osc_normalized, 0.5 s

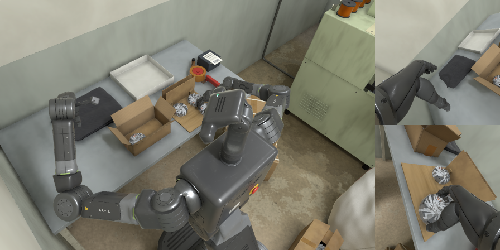R 461 -449 836, 0 0 -100, 75 66 0, 84, tips 15 -3 124, 24 96 125, 6 97 125, -10 40 60, -21 39 55. L 573 230 1207, 18 -9 -98, -92 34 -20, 96, tips 15 12 123, 21 -106 124, 4 -106 125, -13 -107 122, -28 -104 102. Base. Camera -232 426 2049, 44 -45 -78, -68 -74 5

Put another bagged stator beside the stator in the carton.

[0.003, -0.003, 0.270, 0.000, 0.000, 0.000, -0.44, 0.004, -0.006, 0.001, 0.000, 0.000, 0.000, 0.000, 0.000, 0.000, 0.001, 0.006, -0.012, -0.007, 0.007, -0.017, 0.002, -0.001, -0.001, 0.000, 0.000, 0.000, -1.00, 0.000, 0.000, 0.000, 0.000, 0.000, 0.000, 0.000, 0.000, 0.000, 0.000, 0.000, 0.000, 0.000, 0.000, 0.000, 0.000, 0.000, 0.000]
